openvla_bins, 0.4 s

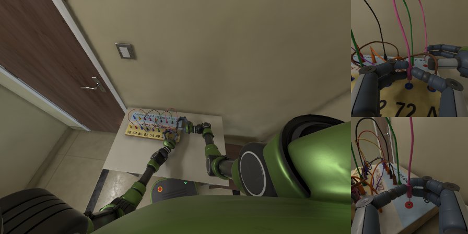R 12 27 948, -78 -50 39, 62 -70 36, 4, tips 0 -12 128, 12 9 130, -12 10 130. L -38 99 908, 4 -83 55, 100 8 5, 5, tips 0 12 128, 12 -10 130, -12 -10 130. Base. Camera 894, 0 -54 -84

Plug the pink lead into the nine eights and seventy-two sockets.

129 130 129 128 128 128 0 128 128 128 128 128 128 128 128 128 127 129 128 128 128 128 0 128 128 128 128 128 128 128 128 128 128 128 128
